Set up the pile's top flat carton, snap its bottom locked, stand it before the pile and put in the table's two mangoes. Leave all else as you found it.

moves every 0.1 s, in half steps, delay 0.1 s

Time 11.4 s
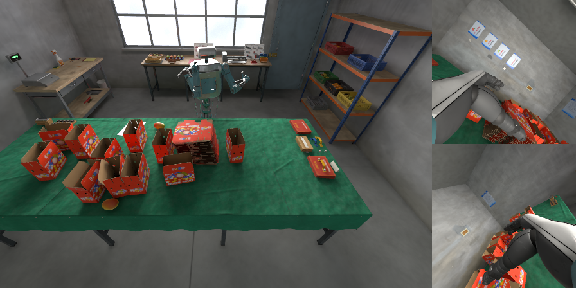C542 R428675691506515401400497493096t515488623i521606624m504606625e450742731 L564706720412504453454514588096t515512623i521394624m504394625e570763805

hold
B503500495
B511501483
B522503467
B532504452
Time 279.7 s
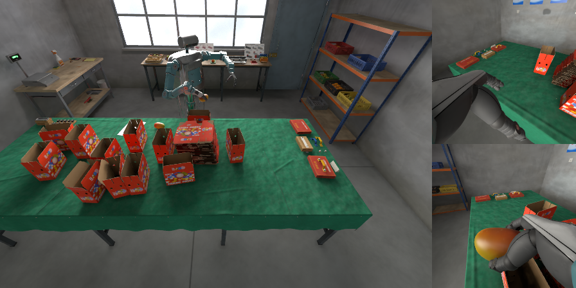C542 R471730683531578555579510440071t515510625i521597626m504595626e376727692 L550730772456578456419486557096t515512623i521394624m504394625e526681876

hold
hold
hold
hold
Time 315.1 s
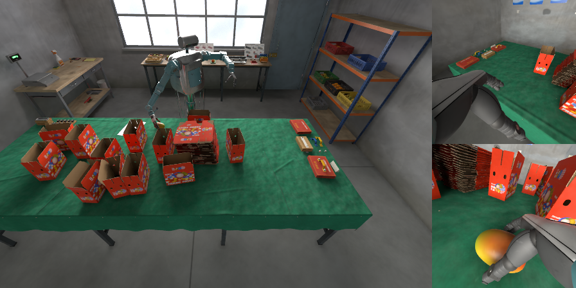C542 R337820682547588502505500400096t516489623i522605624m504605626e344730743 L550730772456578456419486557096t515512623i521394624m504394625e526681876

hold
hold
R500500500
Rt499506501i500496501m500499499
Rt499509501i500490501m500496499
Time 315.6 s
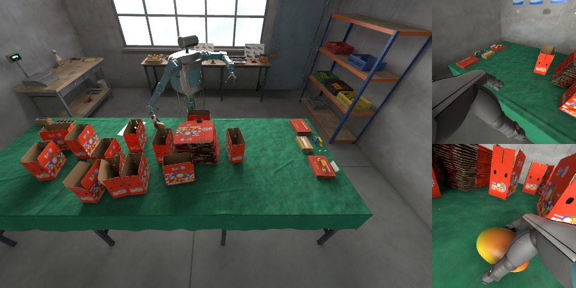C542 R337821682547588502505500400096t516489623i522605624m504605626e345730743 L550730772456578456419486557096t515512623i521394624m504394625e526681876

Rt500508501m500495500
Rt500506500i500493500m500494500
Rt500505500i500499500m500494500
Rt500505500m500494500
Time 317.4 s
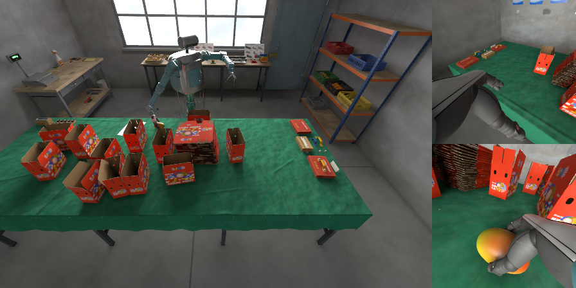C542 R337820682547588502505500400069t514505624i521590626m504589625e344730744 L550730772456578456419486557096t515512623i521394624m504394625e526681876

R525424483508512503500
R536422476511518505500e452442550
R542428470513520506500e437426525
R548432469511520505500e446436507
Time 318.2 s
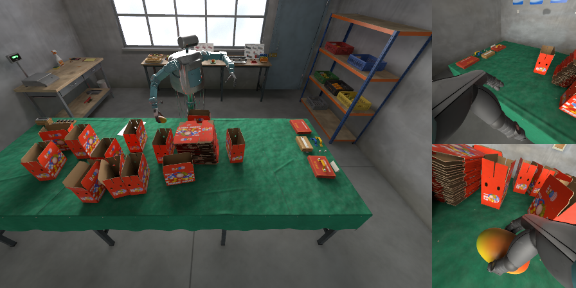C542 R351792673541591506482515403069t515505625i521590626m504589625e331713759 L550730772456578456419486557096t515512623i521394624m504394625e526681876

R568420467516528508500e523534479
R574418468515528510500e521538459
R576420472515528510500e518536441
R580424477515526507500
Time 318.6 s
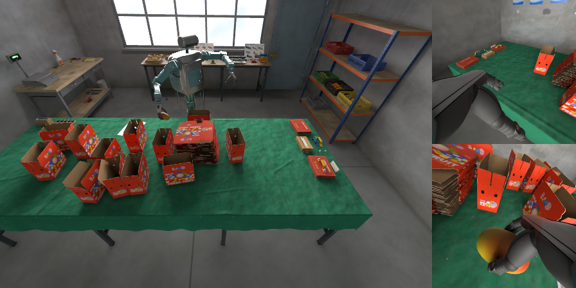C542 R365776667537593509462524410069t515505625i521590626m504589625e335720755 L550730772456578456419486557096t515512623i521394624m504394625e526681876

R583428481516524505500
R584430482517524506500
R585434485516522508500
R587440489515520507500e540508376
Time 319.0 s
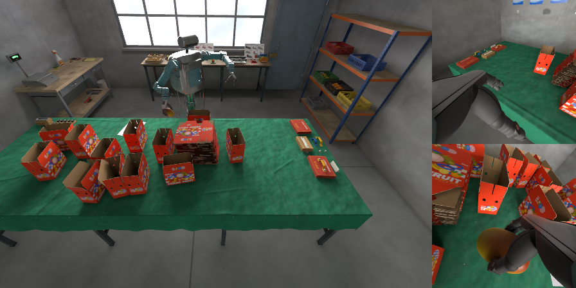C542 R382760663534593512445531422069t515505625i521590626m504589625e341727736 L550730772456578456419486557096t515512623i521394624m504394625e526681876

R589452494513518506500e521480372
R590462500511516505500e497436359
R586474506511514505500e495412360
R582484512510512504500e515418377
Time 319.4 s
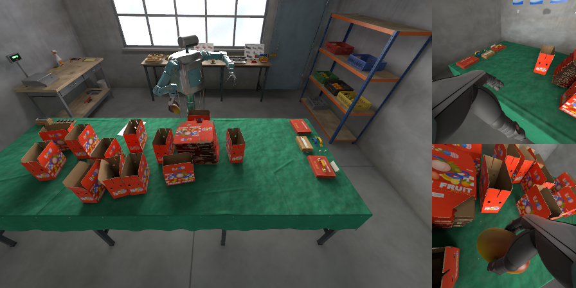C542 R401750661532594516434534433069t515505625i521590626m504589625e346723709 L550730772456578456419486557096t515512623i521394624m504394625e526681876

R583490514509510501500e539438400
R583494514509510501500e555454416
R582496516509508501500e565464430
R582498516506508501500e573470440
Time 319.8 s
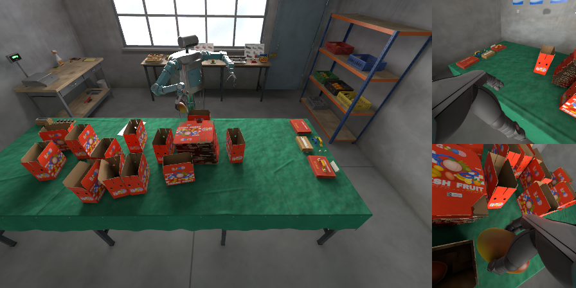C542 R418748664530594518427535441069t515506625i521590626m504589625e353709686 L550730772456578456419486557096t515512623i521394624m504394625e526681876

R582498516506508501500e578474447
R583496514507508500500e581478457
R583494514507508500500e585482466
R583494514506508501500e587484474
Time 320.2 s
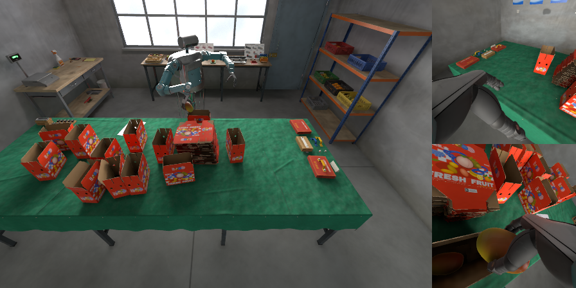C542 R435747667530593520423536447069t515506625i521590626m504589625e370704675 L550730772456578456419486557096t515512623i521394624m504394625e526681876

R565494513503506502500e570486482
R533496507
hold
R497496501501500498500
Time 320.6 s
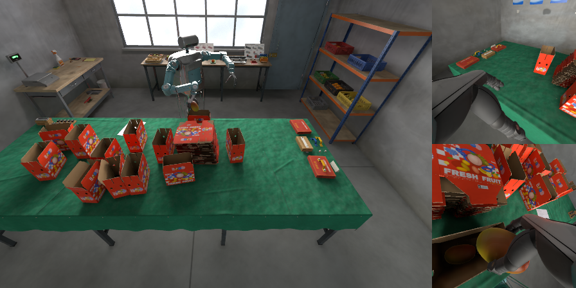C542 R448747669529593521420536451069t515506625i521590626m504589625e383702671 L550730772456578456419486557096t515512623i521394624m504394625e526681876

hold
hold
hold
R500498500
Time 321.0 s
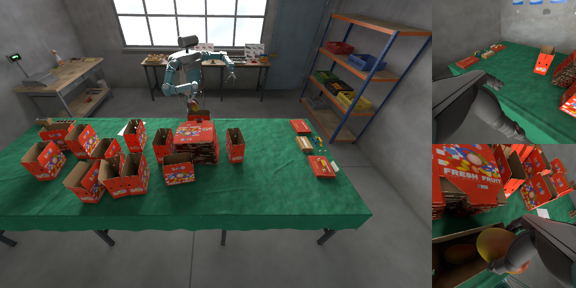C542 R448747669530593522420537452069t515506625i521590626m504589625e383702671 L550730772456578456419486557096t515512623i521394624m504394625e526681876

hold
hold
hold
hold
hold
hold
hold
hold
hold
R500498500
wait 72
R498520496498504499500e491496499
R495544492495508497500e486496500
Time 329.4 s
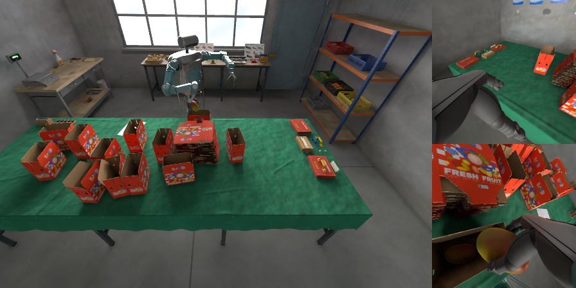C542 R448747669530593521420537452069t515506625i521590626m504589625e383702671 L550730772456578456419486557096t515512623i521394624m504394625e526681876

R493558493495508497500e486504503
R494560494e491512506
R497564498498502499500
R500566500
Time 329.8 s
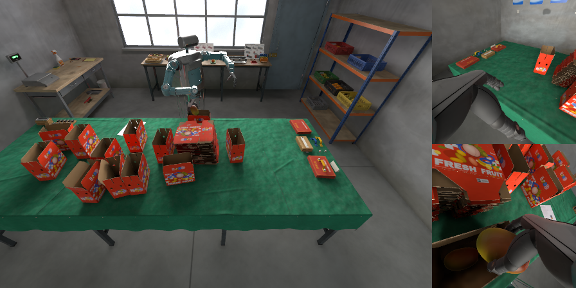C542 R447760668532593518419537454069t515506625i521590626m504589625e381703672 L550730772456578456419486557096t515512623i521394624m504394625e526681876

R499568502
R500566500
R500566500
R500566500
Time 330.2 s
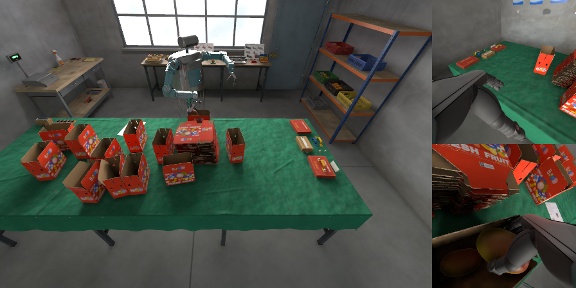C542 R447775668533593517419537455069t515506625i521590626m504589625e381708675 L550730772456578456419486557096t515512623i521394624m504394625e526681876

R500564500
R498564499
R498564499
R498562499
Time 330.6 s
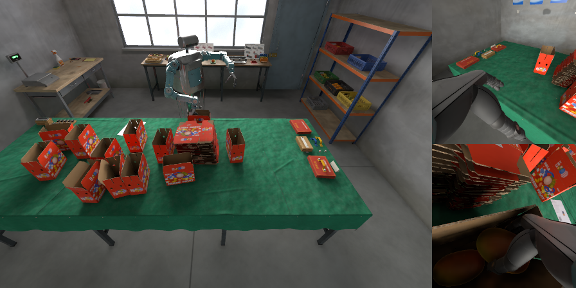C542 R447789668532593517419537455069t515506625i521590626m504589625e383713678 L550730772456578456419486557096t515512623i521394624m504394625e526681876

R500560500
R500558500
R500536500
hold
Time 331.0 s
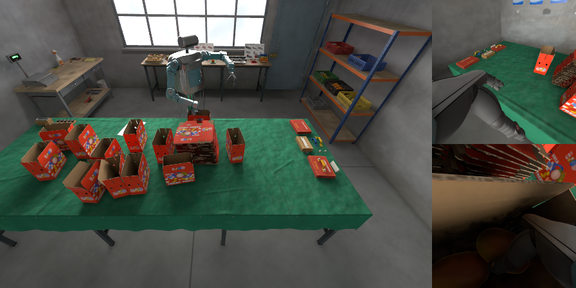C542 R447802667532593517419537455069t515506625i521590626m504589625e387719682 L550730772456578456419486557096t515512623i521394624m504394625e526681876

hold
hold
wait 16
Rt500516499i500488501m499494500
hold
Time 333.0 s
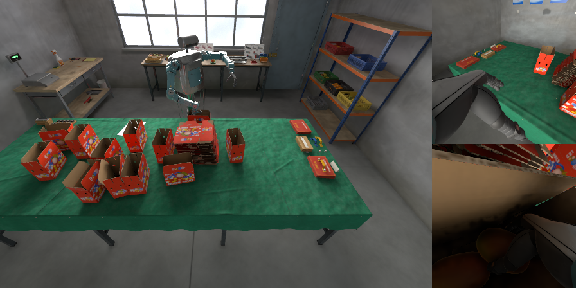C542 R447802667533593517419537454069t515506625i521590626m504589625e387719683 L550730772456578456419486557096t515512623i521394624m504394625e526681876

hold
hold
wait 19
R500518500
R498536499
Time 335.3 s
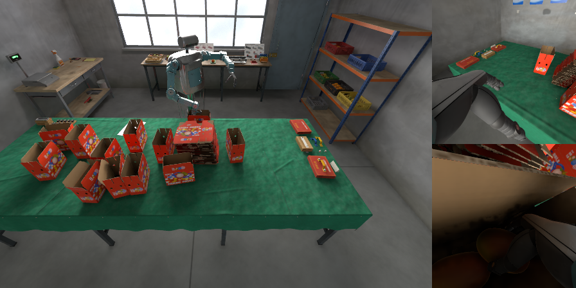C542 R447802667533593517419537454069t515506625i521590626m504589625e387719683 L550730772456578456419486557096t515512623i521394624m504394625e526681876

R497540501
R500534500
R501534503
R501528503
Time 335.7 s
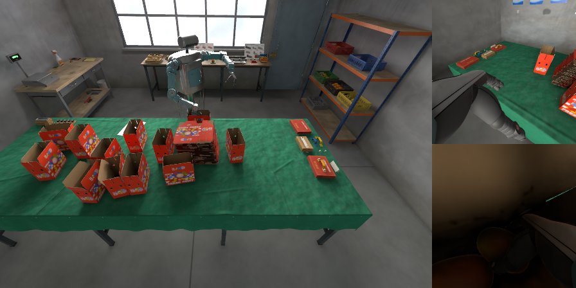C542 R447810667533593517419537455068t515507625i521591626m504590626e390722685 L550730772456578456419486557096t515512623i521394624m504394625e526681876

R501518503t502514499m501493499
R501510503
hold
hold
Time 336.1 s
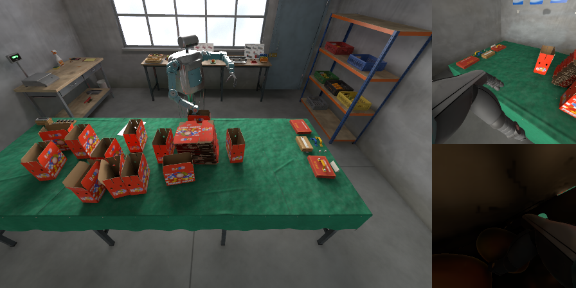C542 R447814667533593517419537454069t515506624i522590626m504589626e391723687 L550730772456578456419486557096t515512623i521394624m504394625e526681876

hold
hold
hold
R499496497
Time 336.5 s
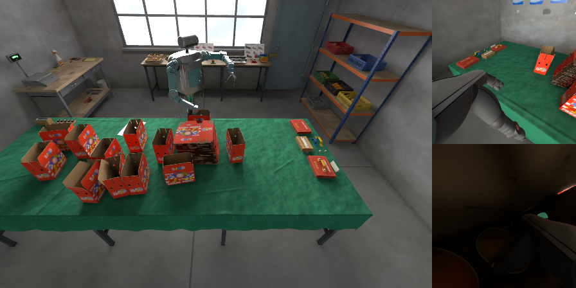C542 R447814667533593517419537454069t515505624i522590626m504589626e391724687 L550730772456578456419486557096t515512623i521394624m504394625e526681876

hold
hold
hold
hold
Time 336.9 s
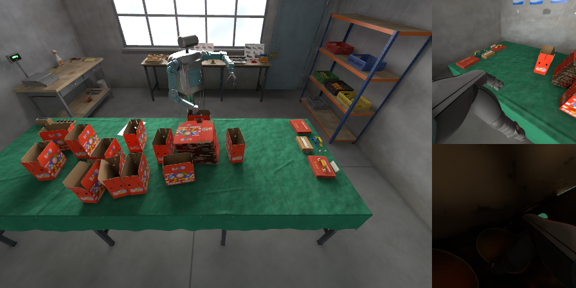C542 R447814667533593517419537454069t515505624i522590626m504589626e391723687 L550730772456578456419486557096t515512623i521394624m504394625e526681876

hold
hold
hold
hold
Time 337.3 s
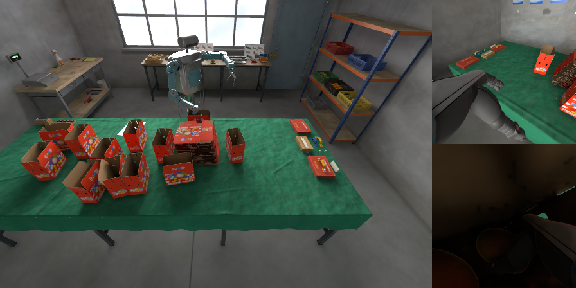C542 R447814667533593517419537455069t515505624i522590626m504589626e391723687 L550730772456578456419486557096t515512623i521394624m504394625e526681876

hold
hold
Rt502516500i499488500
hold
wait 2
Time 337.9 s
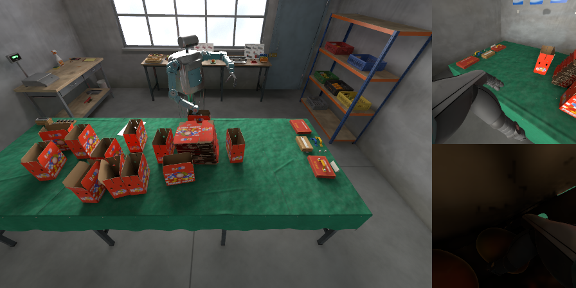C542 R447814667533593517419537455069t516505624i522590626m504589625e391723687 L550730772456578456419486557096t515512623i521394624m504394625e526681876

hold
hold
hold
hold
hold
hold
hold
hold
hold
hold
hold
hold
hold
hold
hold
Rt500516499i499489500
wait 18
Rt499516499
hold
hold
hold
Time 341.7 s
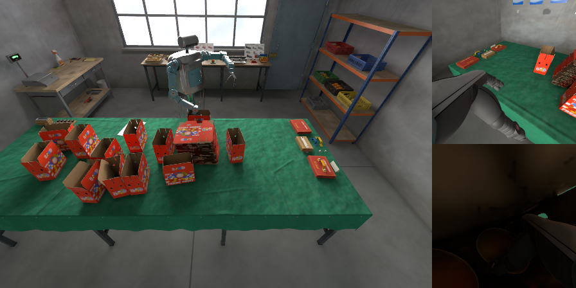C542 R447814667533593517419537455069t514505624i521590626m504589625e391723687 L550730772456578456419486557096t515512623i521394624m504394625e526681876

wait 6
Rt502516500
hold
hold
hold
hold
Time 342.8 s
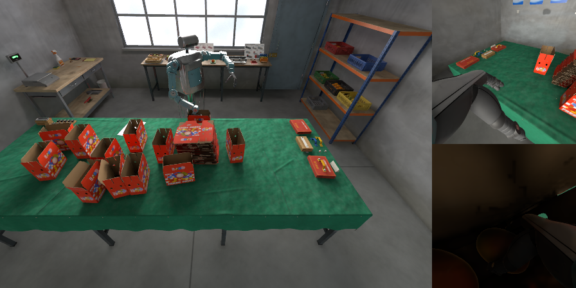C542 R447814667533593517419537455069t515505625i521590626m504589625e391723687 L550730772456578456419486557096t515512623i521394624m504394625e526681876

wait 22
R500504500
R500508500
R500506500
hold
hold
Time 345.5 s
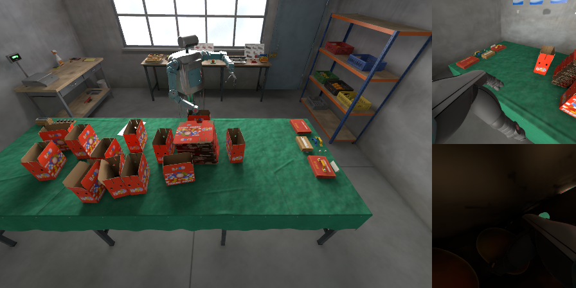C542 R447815667533593517419537454069t514505624i521590626m504589625e392724687 L550730773456578456419486557096t515512623i521394624m504394625e526681876

hold
R499504497t503514500i500491500m500495499
Rt501506500i500496500m500498500
Rt501500500i500501500m500501500
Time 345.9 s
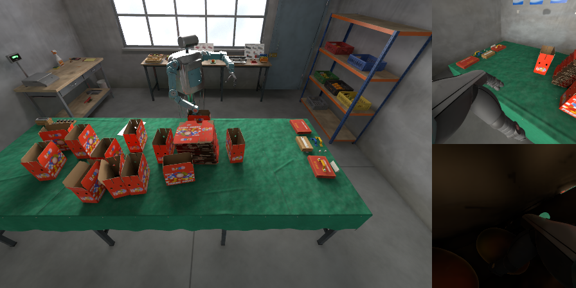C542 R447815667533593517419537454069t513504624i521589626m504588625e392724687 L550730773456578456419486557096t515512623i521394624m504394625e526681876

Rt500499500i500502500m500502500
Rt501499500i500502500m500502500
R500500500t500499500i500503500m500502500
Rt501496500i500505500m500505500
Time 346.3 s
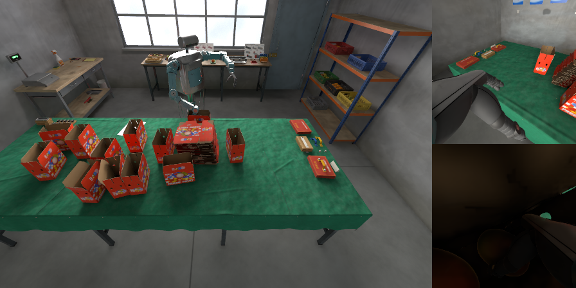C542 R447815667533593517419537454075t513502624i521591626m504591626e392724687 L550730772456578456419486557096t515512623i521394624m504394625e526681876

Rt501491500i500507501m500511500
Rt502492500i500507500m500511499
Rt501496500i500503499m500509498
Rm500506498
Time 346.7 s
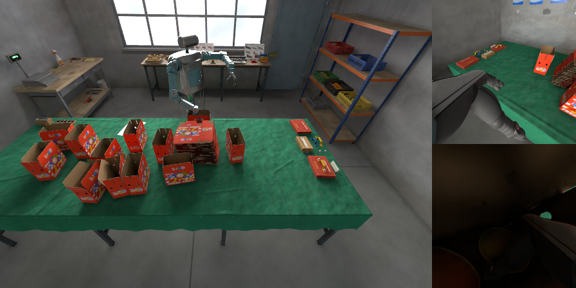C542 R448815667533593517419537454092t514493624i521600626m504600626e392724688 L550730773456578456419486557096t515512623i521394624m504394625e526681876

Rm500505499
R496498500i500501500
R496486500m500503499
R496470500m499501499
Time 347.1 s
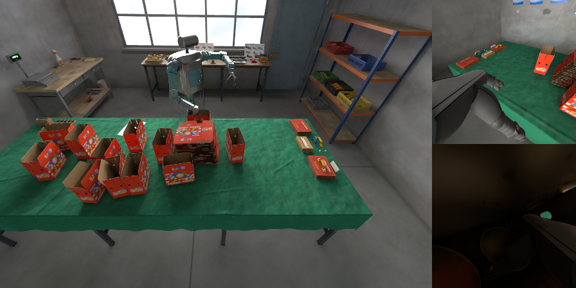C542 R448815667533593517419537454094t515493624i521601625m505603625e392724687 L550730772456578456419486557096t515512623i521394624m504394625e526681876

R496460500
R497458501m499500500e484480480
R499454502m499499500
R502446501
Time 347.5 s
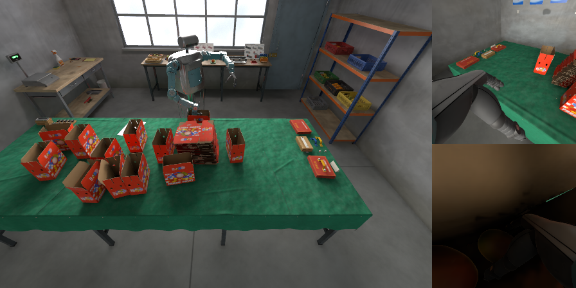C542 R447807667533593517419537454093t515493624i521600625m505603625e389721685 L550730772456578456419486557096t515512623i521394624m504394625e526681876

R503438502m499499500
R504430500
R504420500m500498500
R502408501
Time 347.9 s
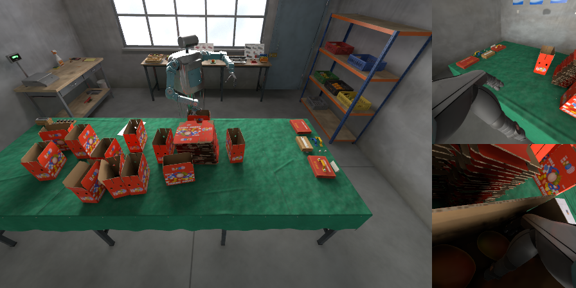C542 R448793667533593517419537454093t515493624i521600625m504602625e386717681 L550730772456578456419486557096t515512623i521394624m504394625e526681876

R500402500
R500402500e490462475
R502402501e494462475
R502402501e497466479
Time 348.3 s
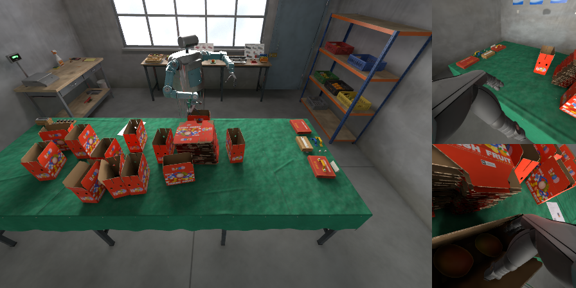C542 R448772667533593517419537454092t515493624i521600625m504600625e382710676 L550730772456578456419486557096t515512623i521394624m504394625e526681876

R502402501e499468483
R502404501e503468483
R507410511502494501500e509466482
R517418525500486500500e521458478
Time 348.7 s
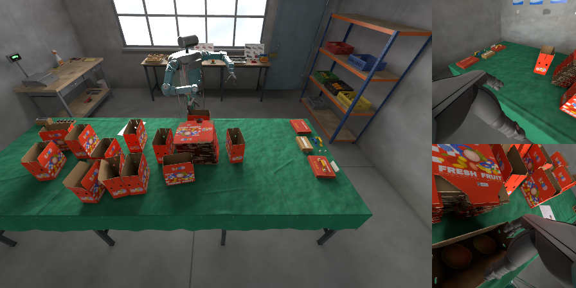C542 R448752668533593517419537454092t515493624i521600625m504600625e382703672 L550730773456578456419486557096t515512623i521394624m504394625e526681876

R527442543500476500500e532458480
R537470558502468501500e542468486
R541488566502464501500e550476491
R543494567500462500500e554476493
